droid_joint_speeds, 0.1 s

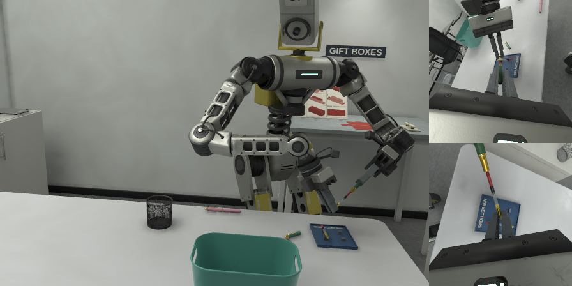R joints 24 45 -46 114 -135 63 -39, 428 -132 86, 38 38 -84, 92 -10 37, 7. L joints 27 31 -44 103 -98 55 81, 415 -10 149, 10 -86 -50, -67 31 -67, 10. Torso joints 421. Base. Camera 1198 -893 528, -87 42 -25, 43 90 3

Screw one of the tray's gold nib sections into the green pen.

[0.02, -0.05, -0.02, 0.02, -0.05, 0.06, 0.05, 1.00, 0.00, 0.00, 0.00, 0.00, 0.00, 0.00, 0.00, 1.00, 0.000, 0.000, 0.000, 0.00]
